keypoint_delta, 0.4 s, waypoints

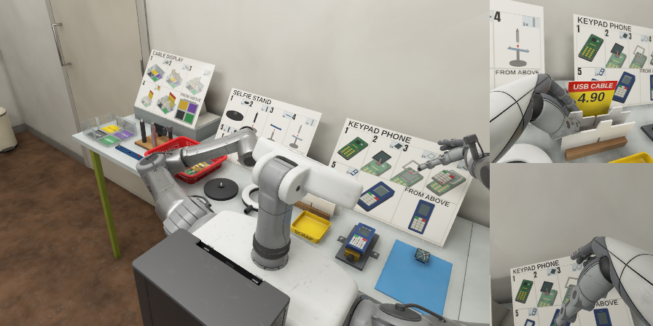R 543 413 767, -43 56 71, 76 -20 62, 104, tips 9 -10 133, 25 112 135, 7 113 135, -11 113 131. L 234 632 917, 61 73 -30, -54 11 -84, 9, tips 16 -38 134, 25 -63 135, 6 -63 135, -11 -43 71. Base. Camera 705, 3 52 85, 100 -5 0

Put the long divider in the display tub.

R500500500500500500500500500 L500500500504499507495501493t500496500i500507500m500506500r500500500 B500500500
